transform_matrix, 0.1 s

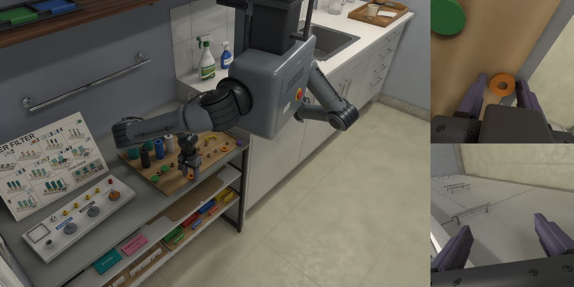R 19 -593 66, -4 -71 -70, -2 70 -71, 94. L 287 95 18, 0 0 -100, -100 -7 0, 49. Base. Camera -387 925 1118, 41 -64 -65, -84 -54 0
right matrix: -0.999 -0.017 -0.043 0.019 0.019 0.700 -0.714 -0.593 0.042 -0.714 -0.699 0.066; gripper: 0.094
left matrix: 0.070 -0.998 -0.005 0.287 -0.998 -0.070 -0.004 0.095 0.003 0.005 -1.000 0.018; gripper: 0.049
base: 0.000 0.000 0.000

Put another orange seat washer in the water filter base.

left matrix: 0.070 -0.998 -0.004 0.287 -0.998 -0.070 -0.005 0.095 0.004 0.004 -1.000 0.018; gripper: 0.044
